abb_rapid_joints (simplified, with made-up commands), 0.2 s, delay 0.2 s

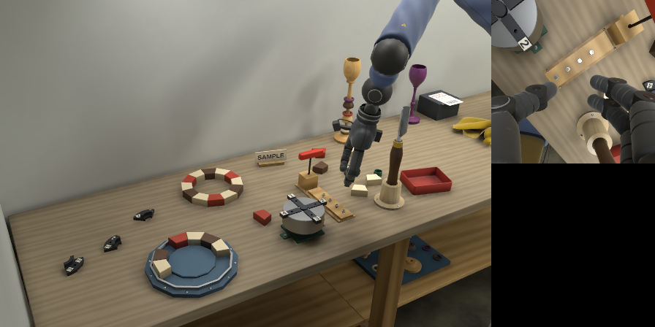R joints 125 37 -123 135 -65 2 -100, 601 -171 951, 19 -2 -98, 22 -97 6, 44, tips 0 -34 176, 15 33 178, -15 33 178. Torso joints 622. Base. Camera 359 1131 1717, 34 -80 -49, -92 -39 0
MoveAbsJ [125.3,36.6,-123.0,134.6,-65.1,1.7,-100.4], v10, fine, tool0;
g_MoveTo 44.0;
Set_thumb [0.0,-33.8,176.4];
Set_index [15.2,32.8,177.7];
Set_middle [-15.2,32.5,178.1];
Set_torso [621.8];
Set_base [0.0,0.0,0.0];

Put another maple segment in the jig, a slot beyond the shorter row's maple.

MoveAbsJ [124.4,46.1,-127.8,133.2,-66.2,5.6,-111.9], v300, fine, tool0;
g_MoveTo 43.8;
Set_thumb [0.0,-33.1,176.3];
Set_index [15.2,32.1,177.7];
Set_middle [-15.2,32.1,177.6];
